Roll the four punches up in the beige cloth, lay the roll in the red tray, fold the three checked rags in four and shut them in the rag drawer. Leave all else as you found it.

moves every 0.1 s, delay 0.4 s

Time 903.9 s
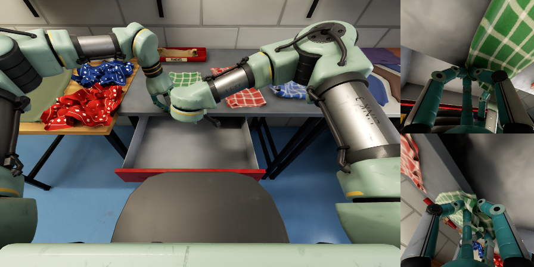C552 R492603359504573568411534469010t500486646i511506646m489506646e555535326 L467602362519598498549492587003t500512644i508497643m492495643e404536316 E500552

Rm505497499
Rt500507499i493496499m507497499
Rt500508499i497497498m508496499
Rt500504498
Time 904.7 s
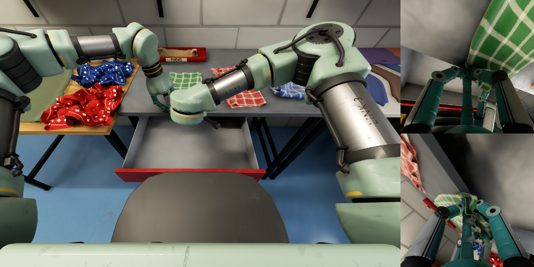C552 R492604358504573569411534469002t500494648i511507650m493503650e555535326 L467602362519598498549492587003t500512644i508497643m492495643e404536316 E500552

hold
hold
hold
hold
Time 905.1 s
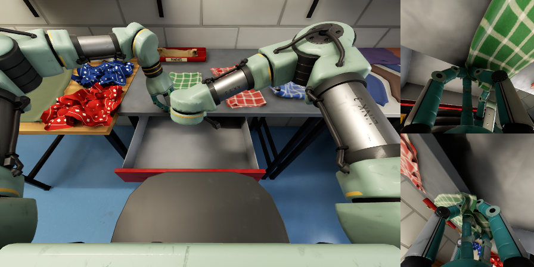C552 R492604358504573568411534469000t500494648i510506649m494502649e555535326 L467602362519598498549492587003t500512644i508497643m492495643e404536316 E500552

hold
R501489500498500501500e503493498 L501491499
R501480501496499501500 L501483499
R501471502495499502500 L501476499501500499500
R501469502495499502500 L501473498i473514478
R501469502495499502500 L500472498
R501469502494499502500 L501472499
R501469501494499503500 L501471499
R501469500494499503500 L501471499
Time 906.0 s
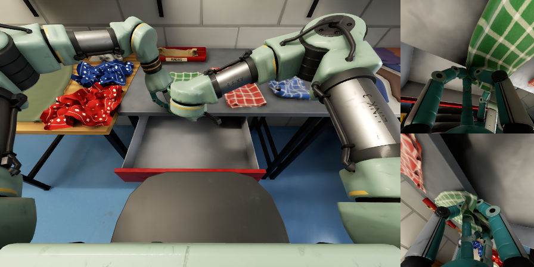C552 R492598359503576566411532467000t500494648i510506649m494502649e558530325 L467597362519598499549492587003t500512644i507497643m492495643e404532315 E500552

R501469500495500502500 L500470499
R500469499495500502500 L500470499
R500469500495500502500 L499470498500500501500
R500469500495500502500 L499470498
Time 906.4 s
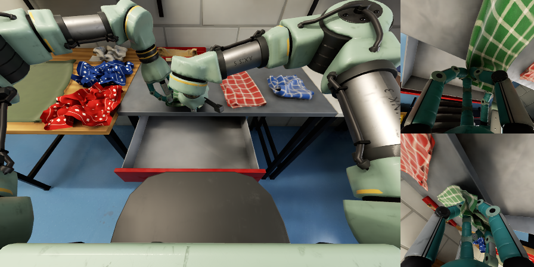C552 R492588359500580560411528464000t500494648i510506649m494502649e561526323 L467588362520598499549491587003t500512644i507497643m492495643e404527314 E500552

R500469500495500502500 L499469497
R499468500495500502500 L499469497500500501500
R499468500495500502500 L499469497
R498469500495500502500 L498469497
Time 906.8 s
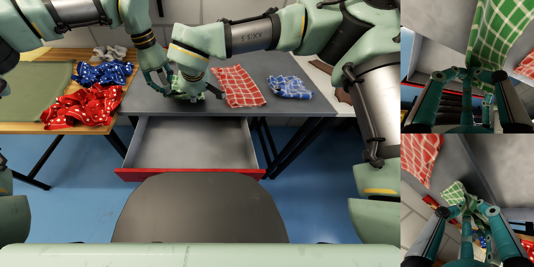C552 R492579360498583556410523462000t500494648i510506649m494502649e563521321 L467579362519598499549491587003t500512644i507497643m492495643e405522313 E500552

R498470499495500502500 L498469497
R498470499495500502500 L498469497
R499470499495499502500 L498470497500500501500
R499470499495499503500 L498470496
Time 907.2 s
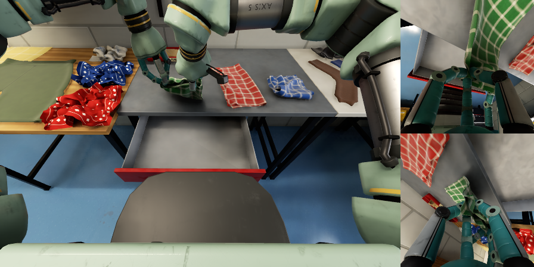C552 R492569360497586551410519461000t500494648i510506649m494502649e563516319 L466569361518598499549492587003t500512644i507497643m492495643e407516311 E500552

R498471498495499503500 L498471495
R498471497495500502500 L498471494
R497471495495500502500 L497471493
R497471493494500502500 L496471491
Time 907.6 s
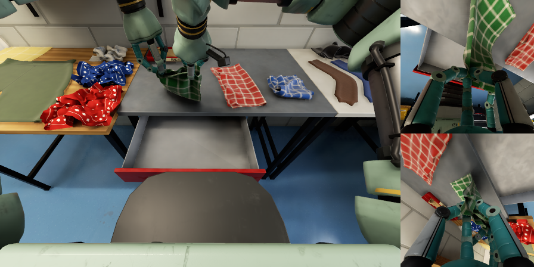C552 R491559360495589546410515460000t500494648i510506649m494502649e563512317 L465559361518598499549492587003t500512644i507497643m492495643e408511309 E500552

R497471491494499502500 L496472489
R497472489494499502500 L496472487
R496472487495499502500 L496473487
R496472486495500502500 L495473486
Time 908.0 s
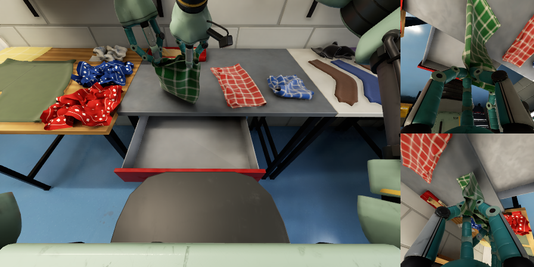C552 R490550359492591540410510459000t500494648i510506649m494502649e561508315 L464550359518598499550492587003t500512644i507497643m492495643e409506306 E500552

R495472485495500502500 L495473485
R495473485494499502500 L495473484
R495473484494499502500 L495473483
R496475484494499502500 L495474483
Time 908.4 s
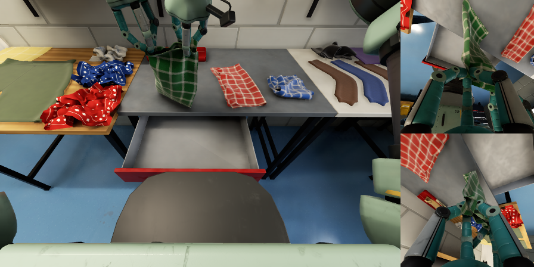C552 R488542356490594534410506457000t500494648i510506649m494502649e559503313 L463542356518598499550492587003t500512644i507497643m492495643e409501303 E500552

R497481488 L497481487
hold
hold
hold
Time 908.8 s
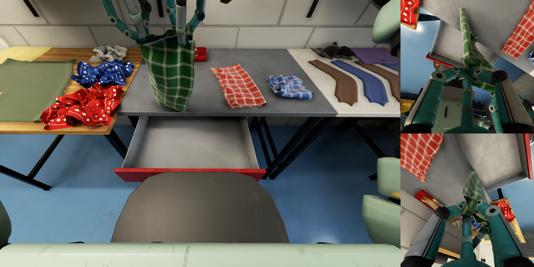C552 R487533351488595528410501456000t500495648i510506649m494502649e556498310 L461533351518598499549492587003t500512644i507497643m492495643e408496299 E500552

R501499499
hold
hold
hold
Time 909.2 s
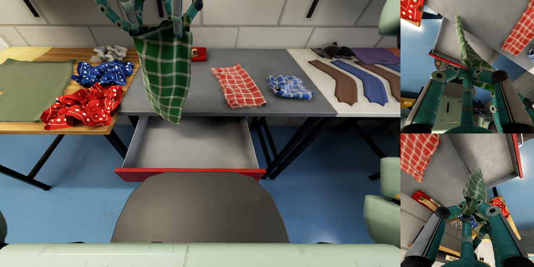C552 R486530349487596525410499456000t500495647i509506649m494502649e555497309 L460530349518598499549492587003t500512644i507497643m492495643e408495298 E500552

R502499498 L501498498
hold
hold
L502499498
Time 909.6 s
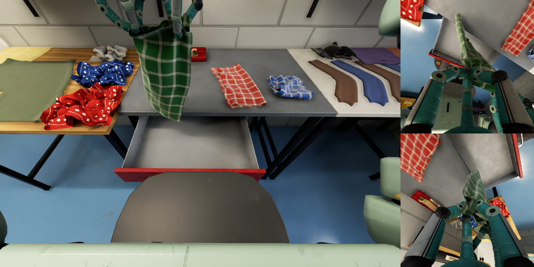C552 R486530349487596525410499456000t500495647i509506649m494502649e555497309 L460530348518598499550492587003t500512644i507497643m492495643e408495297 E500552

hold
hold
hold
hold
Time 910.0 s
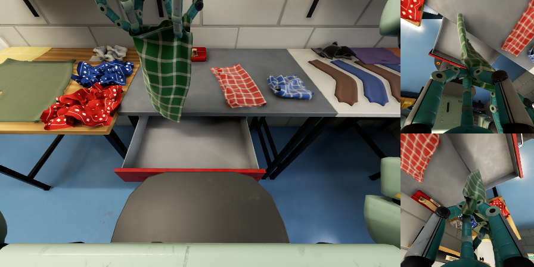C552 R486530348487596525410499456000t500495648i509506649m494502649e555497309 L460530348518598499550492587003t500512644i507497643m492495643e408495297 E500552

hold
hold
hold
hold
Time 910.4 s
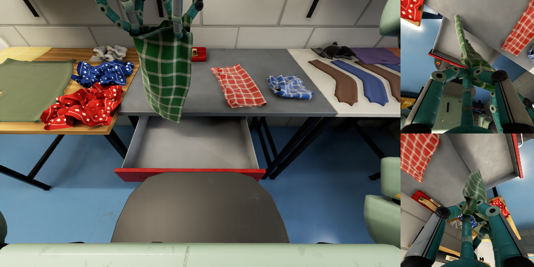C552 R486530348487596525410499456000t500495648i509506649m494502649e555497309 L460530348518598499550492587003t500512644i507497643m492495643e408495297 E500552

hold
hold
hold
hold
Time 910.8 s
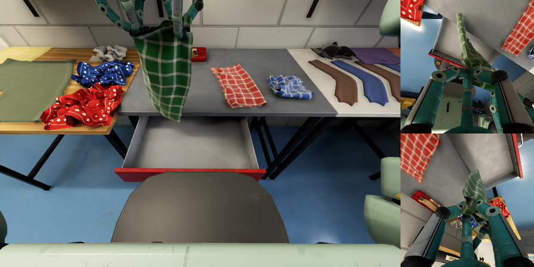C552 R486530348487596525410499456000t500495648i509506649m494502649e555497309 L460530348518598499550492587003t500512644i507497643m492495643e408495297 E500552

hold
hold
hold
hold
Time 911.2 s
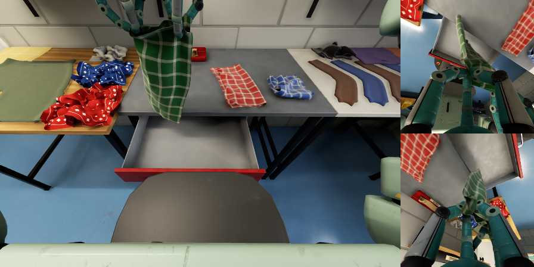C552 R486530348487596525410499456000t500495648i509506649m494502649e555497309 L460530348518598499550492587003t500512644i507497643m492495643e408495297 E500552

hold
hold
hold
hold
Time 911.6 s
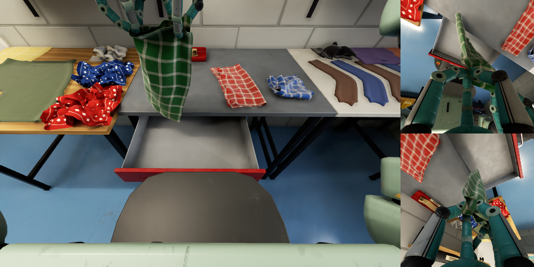C552 R486530348487596525410499456000t500495648i509506649m494502649e555497309 L460530348518598499550492587003t500512644i507497643m492495643e408495297 E500552

hold
R499499491498500500500 L499499491
R497499484496500500500 L497499483
R496499477495499500500 L495500477
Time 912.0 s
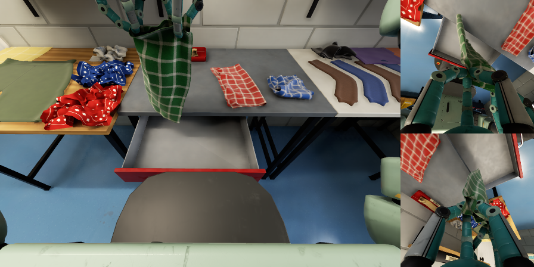C552 R486530348487596525410499456000t500495648i509506649m494502649e555497309 L460530348518598499550492587003t500512644i507497643m492495643e408495297 E500552

R495500475495499500500 L494500475
R496502475495499500500 L495502475
R497503477495499501500 L496503476
R497504478495499501500 L497504477
R498504478495499501500 L497504477
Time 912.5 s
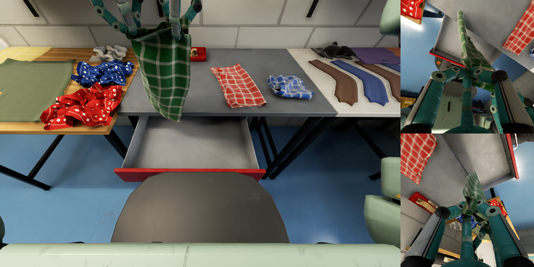C552 R485530343487597521410497456000t500495647i509506649m494502649e555496308 L459530343518598499550492587003t500512644i507497643m492495643e403495294 E500552

R499504478496500500500 L498504478
R499505478496500500500 L499505478
R499506478496500500500 L499506478
R500508479496499500500 L499508479
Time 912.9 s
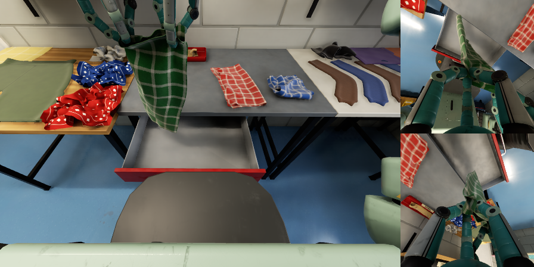C552 R483531336486598516411495455000t500495647i509506649m494502648e556497309 L458531336518598499550492587003t500512644i507497643m492495643e398496292 E500552

R500509479496499500500 L499509479
R500511480 L500511480
R500513480497500500500 L500512480
R500514481497500500500 L500514480
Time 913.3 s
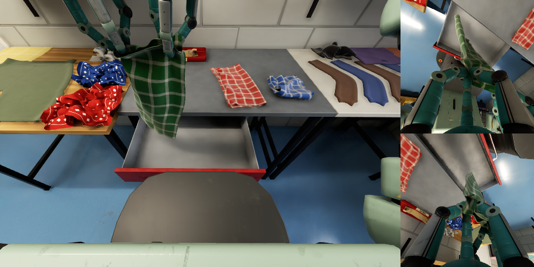C552 R483533329486598511411493455000t500495647i509506649m494502648e556498310 L457534329518598499550492587003t500512644i507497643m492495643e393498289 E500552

R500515481497500500500 L500515481
R500516482497499500500 L500516481
R500517482 L500517482e489508497
R500517483 L499517482
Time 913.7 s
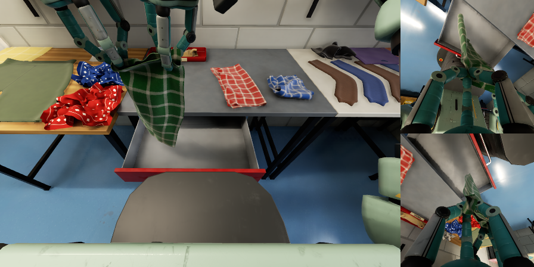C552 R482538323486599508411491455000t500495647i509506649m494502648e557501311 L456538323517598499549492587003t500512644i507497643m492495643e389501288 E500552

R501512487499500501500 L500512487
hold
hold
hold
